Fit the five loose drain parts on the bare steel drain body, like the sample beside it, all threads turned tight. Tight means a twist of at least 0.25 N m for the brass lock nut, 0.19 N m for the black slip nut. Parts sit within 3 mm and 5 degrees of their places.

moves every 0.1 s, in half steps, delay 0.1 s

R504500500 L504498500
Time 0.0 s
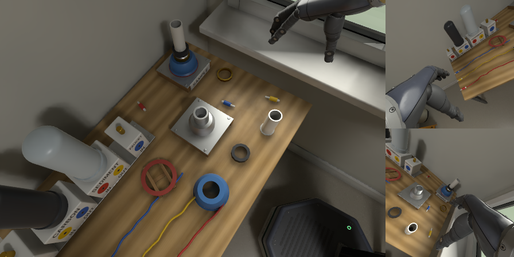C566 R550587334500600500415500553096t515488623i521606624m504606625r487607622l472604602e624592337 L472587168500600500584500446096t515512623i521394624m504394625r487393622l472396602e546580119

R500502494500498500500 L508502506500502500500
R496506486500494500500e502498502 L516506516500506500500
R486516470500488500500e506496504 L531516534500514500500
R475526452500480500500e496502498 L547526551500522500500
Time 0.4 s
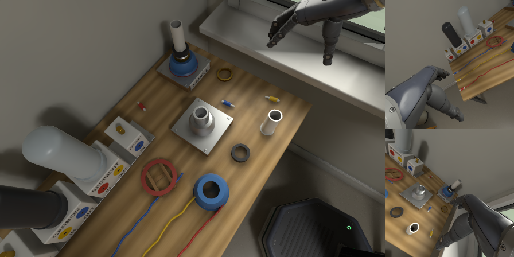C566 R548589330500600500413500549096t515488623i521606624m504606625r487607622l472604602e625591337 L475589172500600500581500442096t515512623i521394624m504394625r487393622l472396602e547583119

R467536434500474500500 L557534565500526500500
R463542425500470502500 L563538573500530500500
R459544421500470502500 L567540577500532500500e502534508
R459544421500468500500 L569540577500532500500e500532510
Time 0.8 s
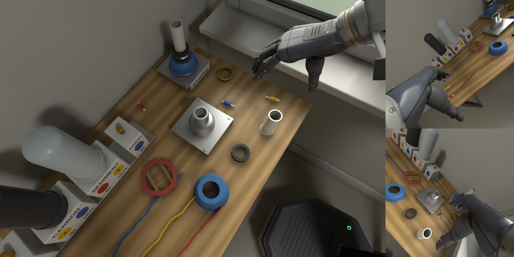C566 R541597317500600500405500532096t515488623i521606624m504606625r487607622l472604602e621595335 L487596185500600499569500428096t515512623i521394624m504394625r487393622l472396602e548589120

R463542425500470500500 L571540577502532500500e496532514
R467538432498474500500 L569540577502532500500
R475528448498480502500 L569538577500532500500
R485518466500486502500 L569540577500532500500
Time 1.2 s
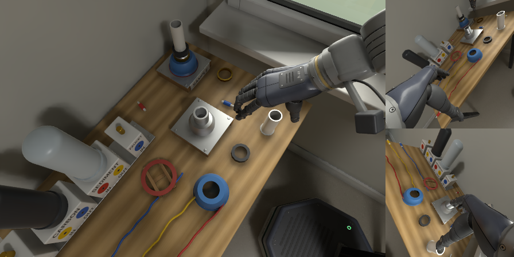C566 R532606300500600500401500510096t515488623i521606624m504606625r487607622l472604602e613600329 L503607204500600500547500412096t515512623i521394624m504394625r487393622l472396602e547598124

R494508484500492502500 L569540577500532500500e482524526
L569540577500532498500e478520528
L569540579502530498500e475518536
L567540579502530500500
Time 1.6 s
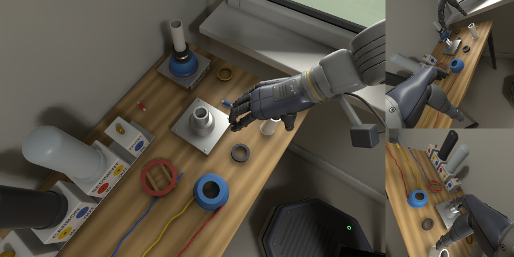C566 R530608298500600500400500507096t515488623i521606624m504606625r487607622l472604602e613601328 L519616221500600500524500403096t515512623i521394624m504394625r487393622l472396602e542603131

L565538573500530500500
L561534567500528500500
L547526551502522500500
L533518534502514500500
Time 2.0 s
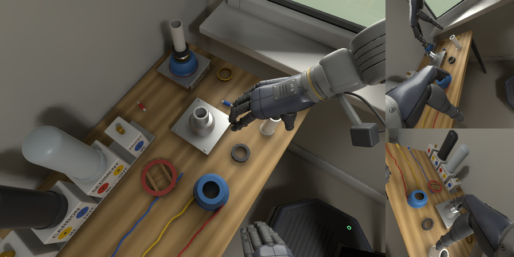C566 R530608298500600500400500507096t515488623i521606624m504606625r487607622l472604602e613601328 L531624235500600500504500400096t515512623i521394624m504394625r487393622l472396602e537607140

R502498498 L518510518500508500500
hold
hold
hold
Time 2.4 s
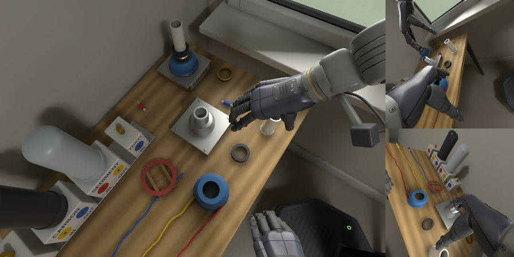C566 R530608298500600500400500507096t515488623i521606624m504606625r487607622l472604602e613601328 L533625237500600500500500400096t515512623i521394624m504394625r487393622l472396602e536607142

hold
hold
R504498500 L504498500
hold
R504498500
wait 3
B504504495
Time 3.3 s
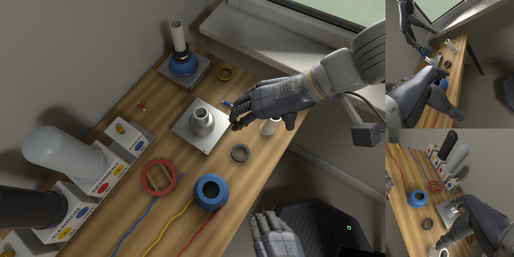C566 R531607298500600500400500507096t515488623i521606624m504606625r487607622l472604602e613601328 L533625237500600500500500400096t515512623i521394624m504394625r487393622l472396602e536607142

B511512487
B520520478
R492502496500500498500 B527526471
B533532464
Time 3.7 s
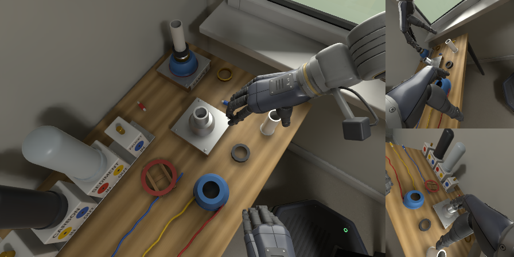C566 R526607302500600500401500513096t515488623i521606624m504606625r487607622l472604602e609601327 L525625241500600500494500400096t515512623i521394624m504394625r487393622l472396602e521607146

R498500498 L498500498 B538537458
B543541453
B546543450
B548545448
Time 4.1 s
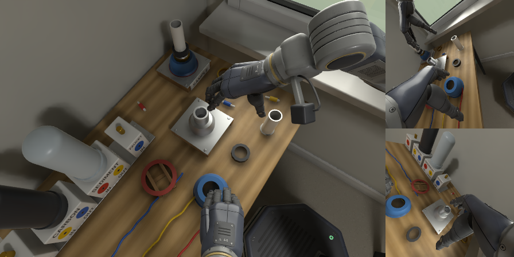C566 R514607312500600500404500527096t515488623i521606624m504606625r487607622l472604602e600601326 L505625252500600500480500402096t515512623i521394624m504394625r487393622l472396602e488607158

B548545447
B547545448
B545543450
B542539454
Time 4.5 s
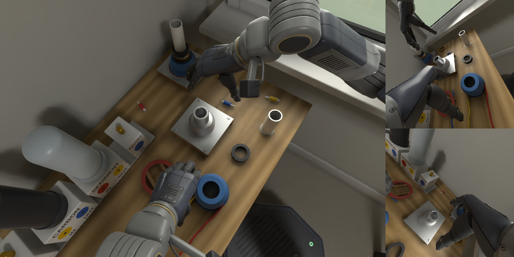C566 R502607326500600500409500541096t515488623i521606624m504606625r487607622l472604602e590601325 L484625268500600500465500406096t515512623i521394624m504394625r487393622l472396602e453607178

B537535459
B531530466
B524524473
B517517480
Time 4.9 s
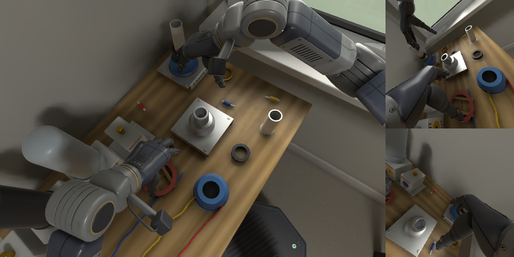C566 R496608336500600500414500551096t515488623i521606624m504606625r487607622l472604602e584601326 L471625281500600500455500411096t515512623i521394624m504394625r487393622l472396602e431607194

B509510488
hold
hold
L504498498
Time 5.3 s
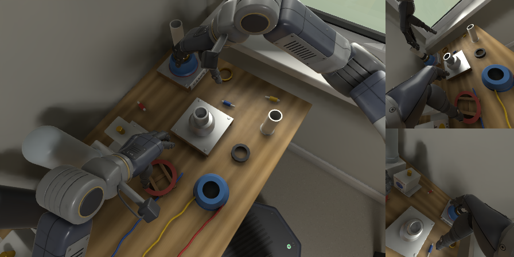C566 R496607338500600500415500553096t515488623i521606624m504606625r487607622l472604602e583601326 L470625283500600500453500412096t515512623i521394624m504394625r487393622l472396602e427607197

hold
hold
hold
hold
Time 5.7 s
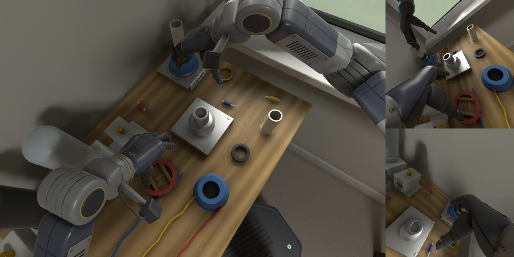C566 R496608338500600500415500553096t515488623i521606624m504606625r487607622l472604602e583601326 L470625283500600500453500412096t515512623i521394624m504394625r487393622l472396602e427607197

hold
hold
Lt500502499i500497498m500499499
Lt500509496i500489495m500493497r500497498l500499499
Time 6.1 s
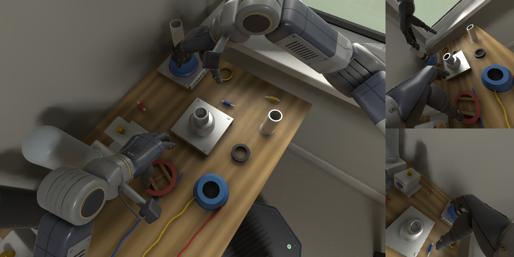C566 R496607338500600500415500553096t515488623i521606624m504606625r487607622l472604602e583601326 L470625283500600500453500412096t515513623i521394624m504394625r487393622l472396602e427607197

Lt500517490i500481488m500485491r500489494l499493495
Lt498519487i500479486m500483489r500485491l499489492
Lt499515488m500484487r500484489l498481484
Lt499508492i500492492m500489491l499486487
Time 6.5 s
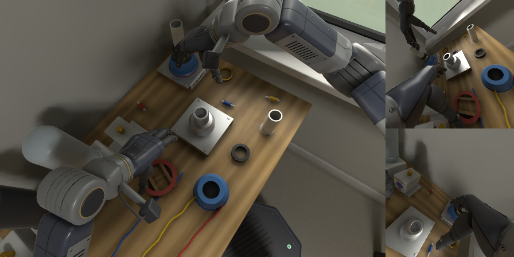C566 R496607338500600500415500553096t515488623i521606624m504606625r487607622l472604602e583601326 L470625283500600500453500412096t514532610i521374611m504376614r487378613l471385595e427607197

Lt500504496r500494494l499492492
Lr500494495l499496495
Lt501498501i500504503m500503502r500503502l501503503
R508492504 L498508498500504500500t501491508i500512510m500512510r500511509l501505505
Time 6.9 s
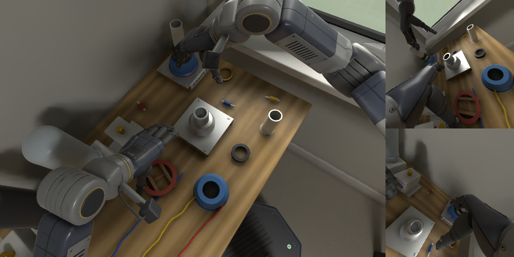C566 R496607338500600500415500553096t515488623i521606624m504606625r487607622l472604602e583601326 L470625283500600500453500412096t514536607i521371608m504370609r487371607l471379588e427607197

R518482510 L494518496500508498500t501489509i500512510m500512510l501505505
R536466519 L486536494500514496500t500490508i500506505m500507506r500505504l500504504
R554450527 L480554492500522494500i500502501m500501500r500502501
R562442533 L476564490498526494500t500495502i500507503m500504501
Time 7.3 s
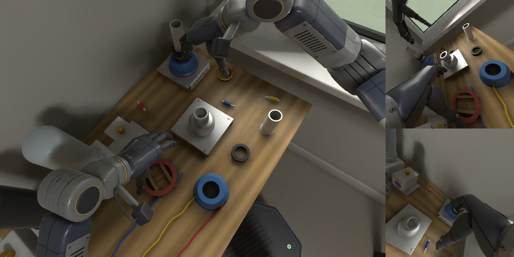C566 R503600342500600500415500553096t515488623i521606624m504606625r487607622l472604602e587598327 L467633282503600499444501417096t515524617i521382617m504381618r487382615l472386595e431612194

R562442533 L474566490498526494500t500503498i500503502m500503502
R550454527 L480552492500522494500t500501500i500501501m500502502
R532470518 L488532494500514496500t500496502i500501500m500501500e504504498
R516484508 L494514496500506500500t501482506i500510503m500505501
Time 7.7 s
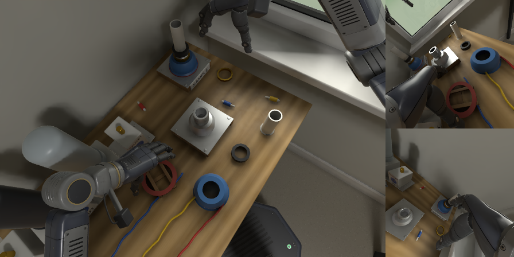C566 R514591348500600500415500553096t515488623i521606624m504606625r487607622l472604602e592593328 L462644280507600497432503427096t515523617i521385619m504384619r487383615l472386595e434616191

Lt500499500i500499500m500499500
Li500496499m500498500
hold
hold
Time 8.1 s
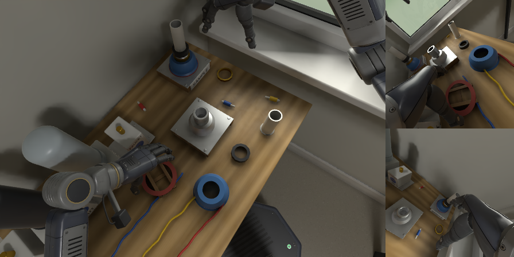C566 R514590348500600500415500553096t515488623i521606624m504606625r487607622l472604602e592593329 L462645280507600497431503427096t515521618i521385619m504384619r487383615l472386595e434616191

hold
L502508498t500501500
L502518498
L502530498
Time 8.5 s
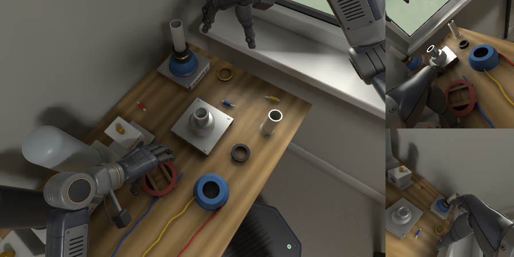C566 R514590348500600500415500553096t515488623i521606624m504606625r487607622l472604602e592593329 L462647280507600497431503427096t515522618i521384619m504383619r487383615l472386595e435617191

L504542498
L504548498500502500500
L502546498
L502536498
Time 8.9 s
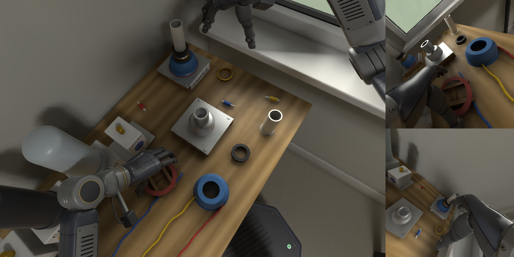C566 R514590348500600500415500553096t515488623i521606624m504606625r487607622l472604602e592593329 L462657280507600497431503428096t515522618i521384619m504383619r487383615l472386595e439621190

L502522500
L502510500
hold
L500498498
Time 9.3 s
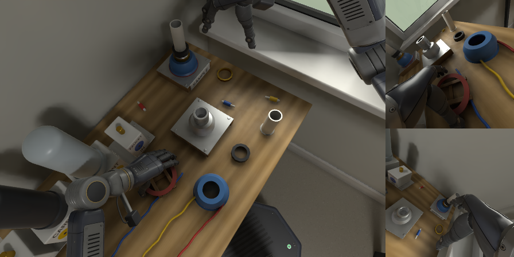C566 R514590348500600500415500553096t515488623i521606624m504606625r487607622l472604602e592593329 L462660280507600497431503428096t515522618i521384619m504383619r487383615l472386595e440623189

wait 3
Lt500492504i500509505m500509505r500508505l500508506
Lt500493504i500505503m500501500r500507505l500506504
Lt500495501i500503501m500501500r500507504l500505504
Lt500498501i500506503m500505503r500504502l500505503
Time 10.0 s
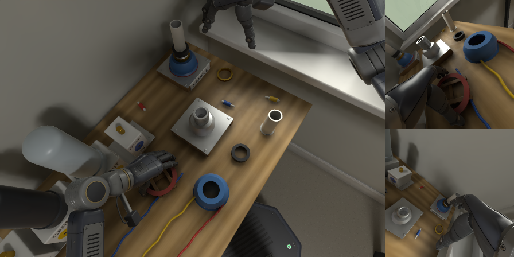C566 R514590348500600500415500553096t515488623i521606624m504606625r487607622l472604602e592593329 L462660280507600497431503428096t515517621i521390622m504387621r487389620l472393601e440623189

Lt500497502i500505503r500506502l500503502
Lt500498502m500504503
Lt501500500i500502501m500501500
Lt500494501i500503501r500503500l500502501
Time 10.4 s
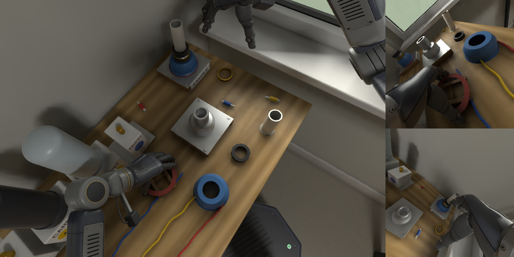C566 R514590348500600500415500553096t515488623i521606624m504606625r487607622l472604602e592593329 L462659280507600497431503428096t515517621i521392623m504391625r488394622l472397603e440622189

Lm500501500
Lt500493502i500505502m500503501r500503500l500502501
Lr500502500
L502500498t499496501
Lt499495502
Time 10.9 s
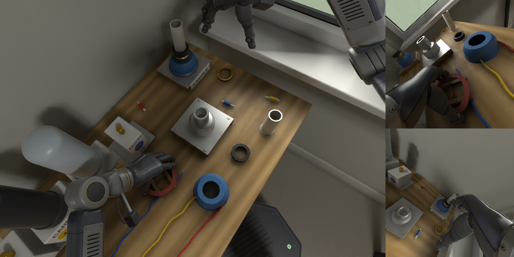C566 R514590348500600500415500553096t515488623i521606624m504606625r487607622l472604602e592593329 L462660280507600497431503428096t515516621i521393624m504392625r487396621l472399604e440623189

hold
hold
L502488498
L504472502e482484506
L512448514i500502501m500501500r500502501
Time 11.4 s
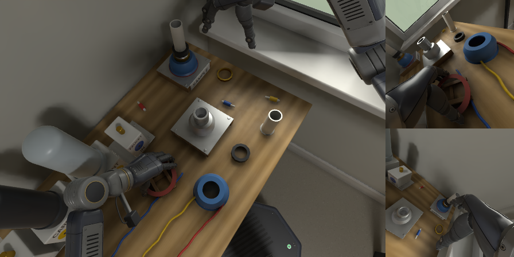C566 R514590348500600500415500553096t515488623i521606624m504606625r487607622l472604602e592593329 L463657280507600497431503428096t515517621i521394624m504393625r487397621l472399604e438621190

L520432524
L531430536
L539434545r500501500
L543436549
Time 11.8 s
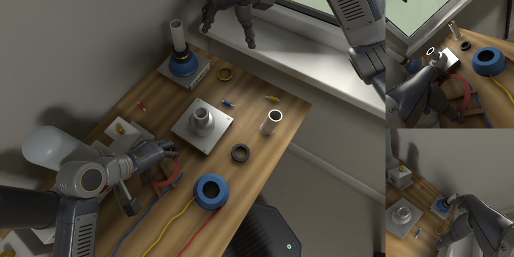C566 R514590348500600500415500553096t515488623i521606624m504606625r487607622l472604602e592593329 L469642288507600497431502428096t515517621i521394624m504392625r487397622l472399604e432615201

L543438549e475460572
L541442547e479458570
L537448541
L526468530
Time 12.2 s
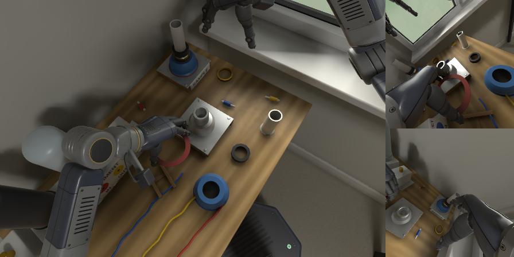C566 R514590348500600500415500553096t515488623i521606624m504606625r487607622l472604602e592593329 L476631298507600497431502428096t515516621i521394624m504392625r487397621l472399604e428608213

L518486520
L518496522
L526498532
L541500549
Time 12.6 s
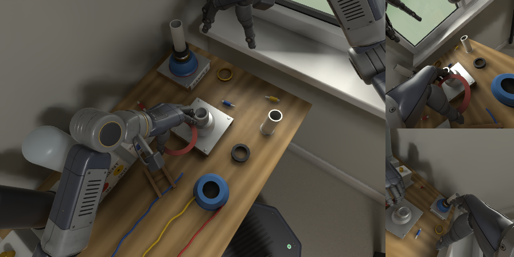C566 R514590348500600500415500553096t515488623i521606624m504606625r487607622l472604602e592593329 L481628303507600497431503428096t515516621i521394624m504392625r487397621l472399604e428605221

L553500563e517482574
L555500565e521478576
L551500561
L537506541
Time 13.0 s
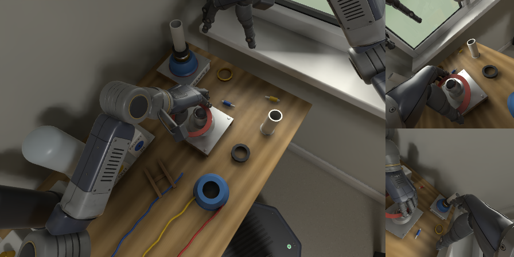C566 R514590349500600500415500553096t515488623i521606624m504606625r487607622l472604602e592593329 L494628319507600497431502428096t515516621i521394624m504392625r487397621l472399604e433601239

L518514520
L506510504
L502502498
hold
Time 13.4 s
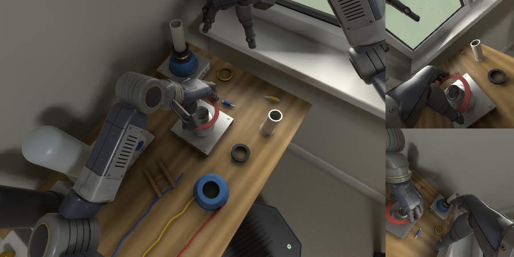C566 R514590348500600500415500553096t515488623i521606624m504606625r487607622l472604602e592593329 L496630321507600497431503428096t515516621i521394624m504392625r487397621l472399604e435602242

hold
L500500500498500498500
L502502502494500498500
L502502502492500498500
L502504502494500496500
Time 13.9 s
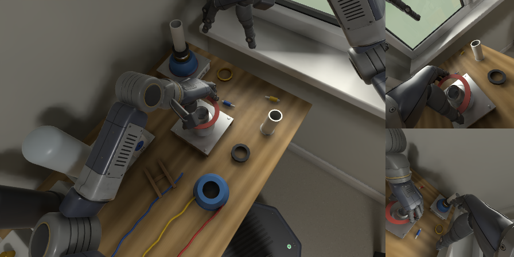C566 R514590348500600500415500553096t515488623i521606624m504606625r487607622l472604602e592593329 L497631322508600494431501428096t515516621i521394624m504392625r487397621l472399604e436601243

L500510500
L502520498
L500534498
L500544498
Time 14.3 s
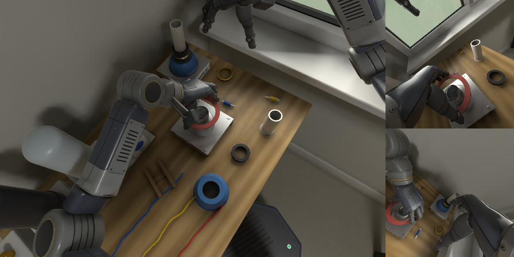C566 R514590348500600500415500553096t515488623i521606624m504606625r487607622l472604602e592593329 L497634322509599492431501428096t515516621i521394624m504392625r487397621l472399604e437604243

L500550498e506518492
L500550496
L500550496
L500548498
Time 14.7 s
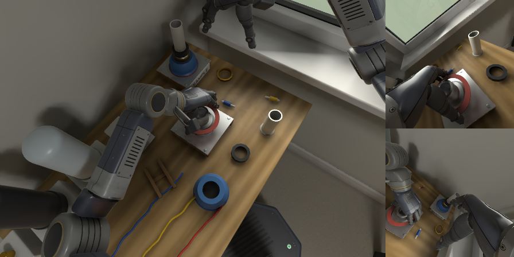C566 R514590349500600500415500553096t515488623i521606624m504606625r487607622l472604602e592593328 L497644322509599492431501428096t515516621i521394624m504392625r487397621l472399604e438607241

L500538498
L502524498
L500512498
hold
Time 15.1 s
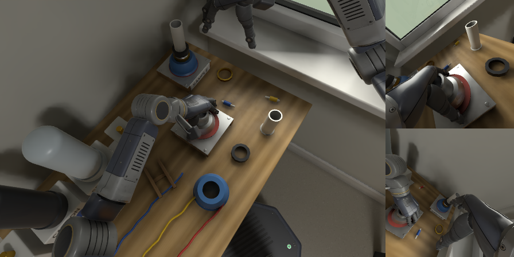C566 R514590348500600500415500553096t515488623i521606624m504606625r487607622l472604602e592593328 L497652322510599492431501428096t515517621i521394624m504392625r487397621l472399604e440611239

hold
hold
Lt500497501i500501500m500501500
Lt500499500i500499500m500499500r500499500
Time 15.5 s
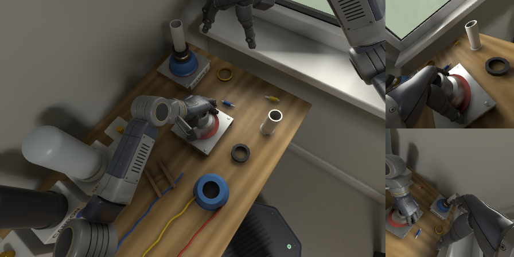C566 R514590348500600500415500553096t515488623i521606624m504606625r487607622l472604602e592593328 L497652322510599493431502428096t515517621i521394624m504392624r487397621l472399604e440612239

Lt500501499i500498499m500498499r500498500l500498499
Lt500502498i500496498m500497498r500497500l500497498
Lt500504497i500495497m500495497r500496500l500496497
Lt500506496i500489494m500492496r500490495l500493496
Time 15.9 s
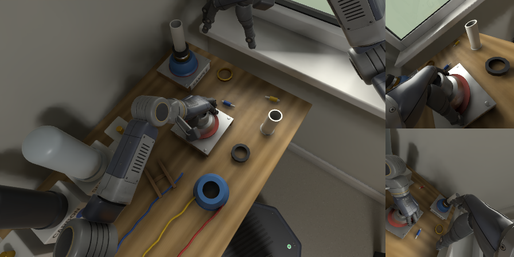C566 R514590348500600500415500553096t515488623i521606624m504606625r487607622l472604602e592593328 L497652322510599493431502428096t515520619i521393624m504389622r487394621l472397603e440612239

Li500492495m500495498r500490495l500492495
Lt500502498i500491493l500494496
Lt500499500i500491492l500497497
Li500491491
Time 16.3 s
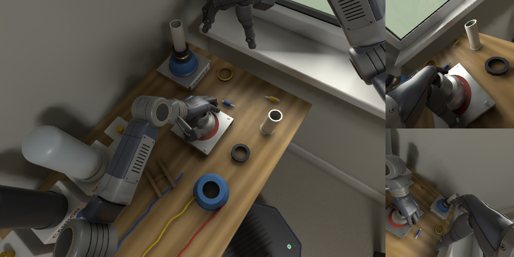C566 R514590348500600500415500553096t515488623i521606624m504606625r487607622l472604602e592593328 L496653322510599493431502428096t516524616i521384618m504384620r487384617l472390598e440612239

L502500500t498498500i500499499l500497498
R502500498 L502500500t501498500i500504504
Lt500498500
Lt502499500
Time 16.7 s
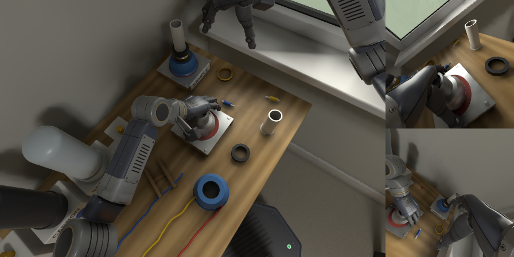C566 R514590348500600500415500553096t515488623i521606624m504606625r487607622l472604602e592593328 L496652322510599493431502428096t516521617i521384618m504384620r487384617l472388597e440612239

L502492500t499499500
L502480500t502500500
L502458500t499500500
L502434498t501501501e486462518
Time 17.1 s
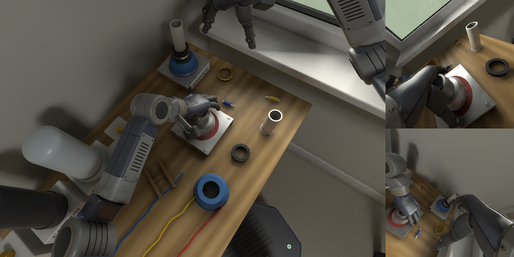C566 R514590349500600500415500553096t515488623i521606624m504606625r487607622l472604602e592593328 L497648322509599492431501428096t517521617i521385619m504384620r487384617l472388596e439610240

L504418486t498500502i500501501m500501501r500501500l500501500
L506414468500500502500t499498502i500503502m500502501
L505432456t499499500i500501500m500501500
L505460456502500502500t500499500
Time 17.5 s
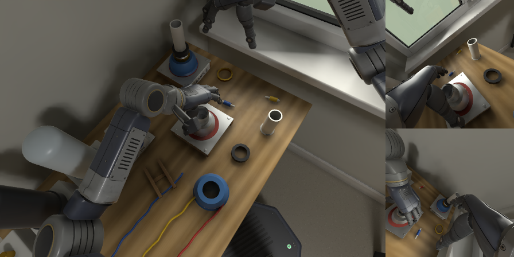C566 R514590348500600500415500553096t515488623i521606624m504606625r487607622l472604602e592593328 L497631317508599493431501428096t516520618i521387620m504385621r487385617l473391599e435603240

L503484462l499498499
L504494472500500502500
L505498466e490498482
L507500446502500504500l500498499e486502468
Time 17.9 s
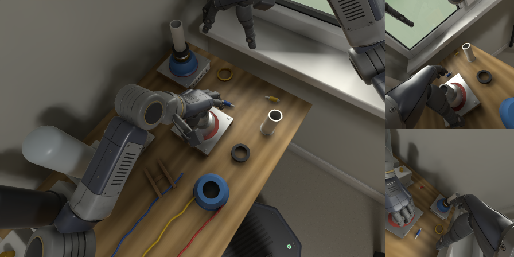C566 R514590348500600500415500553096t515488623i521606624m504606625r487607622l472604602e592593328 L498629310507600494431500428096t516520618i521386619m504385620r487385617l472389598e432603236

L509504422502500504500l500499499e485514450
L511512404502500506500e487524434
L510524398504500506500l499498498e493528424
L513538400504500506500e499534416
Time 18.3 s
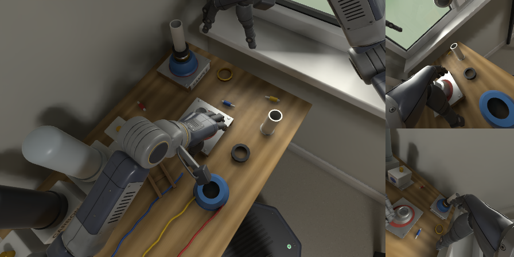C566 R514590348500600500415500553096t515488623i521606624m504606625r487607622l472604602e592593329 L500632291503600497431500428096t516520618i521386619m504385620r487385617l472390599e429608221

L513542408502500504500e507534416
L511540416502500504500
L509532432
L507520456500500502500
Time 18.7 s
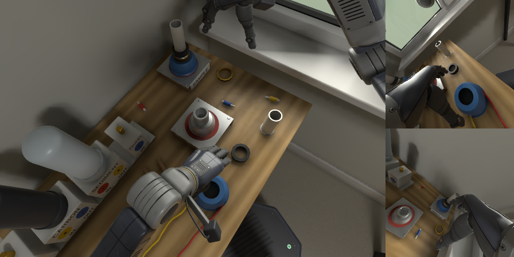C566 R514590348500600500415500553096t515488623i521606624m504606625r487607622l472604602e592593329 L501641273500600499431500427096t516520618i521386619m504385620r487385617l472390599e431615203

L504510476
hold
hold
hold
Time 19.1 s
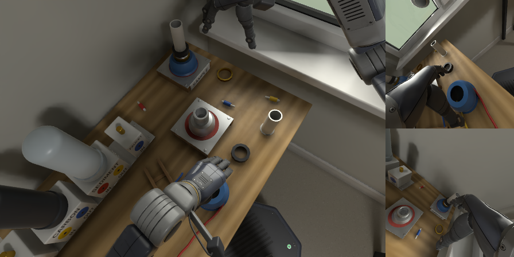C566 R514590348500600500415500553096t515488623i521606624m504606625r487607622l472604602e592593329 L502642270500600499431499427096t516520618i521386619m504385620r487385617l472390599e432615200

hold
L502508496
L502518494502500502500
L502530494
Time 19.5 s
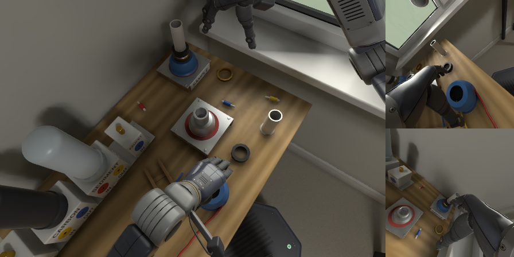C566 R514590348500600500415500553096t515488623i521606624m504606625r487607622l472604602e592593329 L502644269499600499431499427096t516520618i521386619m504385620r487385617l472390598e432616198

L502542494502502500500
L502550496
L500548496t499498502i500503502m500504503r500503502l500508505
L500536498t499490506i500510506m500512505r500511505l500514508
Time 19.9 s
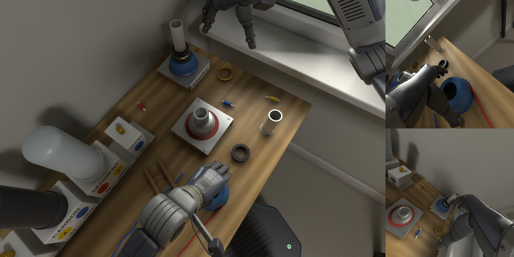C566 R514590348500600500415500553096t515488623i521606624m504606625r487607622l472604602e592593329 L502653269499600500431499428096t516520618i521386619m504385620r487385617l472390599e434617194

L500522498t500489506i500510506r500511505
L502510498t500488504i500512504m500512502r500511503
Lt500489501i500505501r500507501
Lt500497501i500498499m499500500l499494498
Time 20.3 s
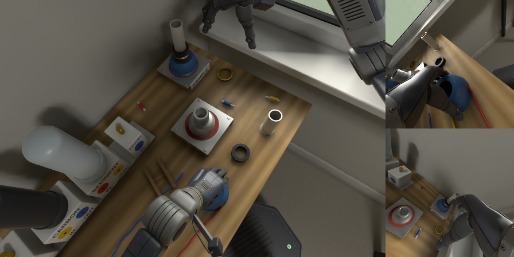C566 R514590348500600500415500553096t515488623i521606624m504606625r487607622l472604602e592593329 L502657269499600500431499428096t515512622i521397624m504398625r487399622l473407608e435618191

Lt501489503i500499500m500502500l499493497
Lt501482505i500505502m500505501
Lt500480504i500510503m500508501
Li499511503r501503500
